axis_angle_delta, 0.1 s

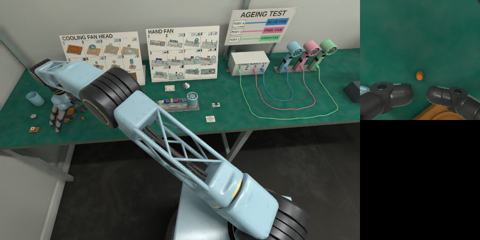R 436 835 51, -1 2 -100, -86 51 2, 15, tips 0 -20 158, 30 124 157, 0 18 160, -30 125 157. Camera 9 217 796, 54 10 -83, 18 -98 0

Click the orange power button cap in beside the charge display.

position: 0.0 0.1 -1.0; rotation: -0.24 0.29 0.93 0.8; gripper: 1.5; thumb: 0.0 0.0 0.0; index: 0.0 0.0 0.0; middle: 0.0 0.0 0.0; ring: 0.0 0.0 0.1
